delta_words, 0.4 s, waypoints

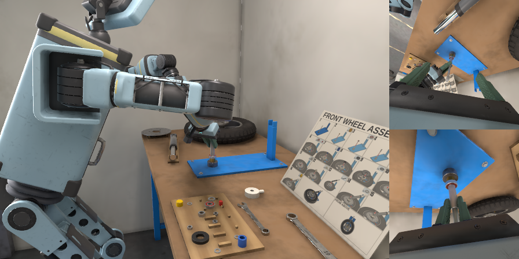R 66 345 1109, 34 79 51, -83 0 56, 18. L -56 192 1245, 36 86 -37, 72 0 70, 110. Base. Camera 449, 0 25 97, 100 2 0

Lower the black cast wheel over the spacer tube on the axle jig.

R left 1 up 1 near 2 open 10 L left 1 away 1 tipaway 0 B500500500
